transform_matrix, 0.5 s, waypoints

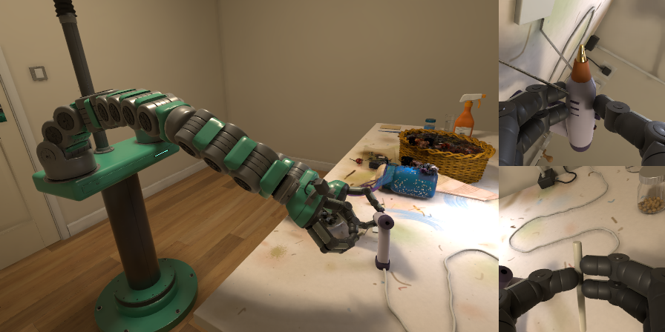R 1051 -306 889, 84 3 -54, -15 -95 -29, 1, tips 0 -11 130, 12 7 131, -12 7 131. L 1081 -101 828, 94 -28 -17, 28 41 87, 21, tips 0 18 145, 12 -20 147, -12 -19 146. Camera 1076 -789 1236, -42 83 -38, 90 43 -6
right matrix: 0.514 -0.153 0.844 1.051 -0.326 -0.945 0.027 -0.306 0.794 -0.289 -0.535 0.889; gripper: 0.001; thumb: 0.000 -0.011 0.130; index: 0.012 0.007 0.131; middle: -0.012 0.007 0.131
left matrix: 0.171 0.283 0.944 1.081 0.866 0.414 -0.281 -0.101 -0.470 0.865 -0.174 0.828; gripper: 0.021; thumb: 0.000 0.018 0.145; index: 0.012 -0.020 0.147; middle: -0.012 -0.019 0.146

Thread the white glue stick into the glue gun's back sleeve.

right matrix: 0.235 -0.291 0.928 1.093 -0.821 -0.571 0.029 -0.302 0.521 -0.768 -0.372 0.905; gripper: 0.000; thumb: 0.000 0.003 0.120; index: 0.012 -0.005 0.123; middle: -0.012 -0.005 0.124
left matrix: 0.171 0.283 0.944 1.080 0.866 0.413 -0.281 -0.102 -0.469 0.866 -0.175 0.828; gripper: 0.006; thumb: 0.000 -0.004 0.135; index: 0.012 -0.001 0.139; middle: -0.012 -0.001 0.139
